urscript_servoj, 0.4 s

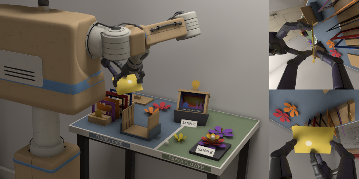R joints 99 31 -116 113 -34 -23 21, 459 -90 172, 45 44 -77, -77 64 -9, 95, tips 0 -58 146, 0 54 147. L joints 79 8 -91 51 -40 36 25, 487 -56 189, -7 -84 -54, 46 45 -76, 11, tips 0 14 146, 0 -13 147. Torso joints 609. Base. Camera -1182 -966 807, 84 43 -34, 46 -89 3
servoj([1.7268, 0.5408, -2.0177, 1.9702, -0.5884, -0.4004, 0.3584]) # right
rq_move(63) # right
set_thumb([0.000, -0.058, 0.146]) # right
set_index([0.000, 0.054, 0.147]) # right
servoj([1.3829, 0.1394, -1.5956, 0.8926, -0.7026, 0.6345, 0.4277]) # left
rq_move(234) # left
set_thumb([0.000, 0.014, 0.146]) # left
set_index([0.000, -0.013, 0.147]) # left
set_torso([0.609])
set_base([0.000, 0.000, 0.0000])

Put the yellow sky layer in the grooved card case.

rq_move(89) # right
set_thumb([0.000, -0.054, 0.147]) # right
set_index([0.000, 0.046, 0.147]) # right
servoj([1.3829, 0.1395, -1.5955, 0.8935, -0.7028, 0.6336, 0.4278]) # left
rq_move(255) # left
set_thumb([0.000, 0.006, 0.146]) # left
set_index([0.000, -0.005, 0.147]) # left
set_base([0.000, 0.000, 0.0001])
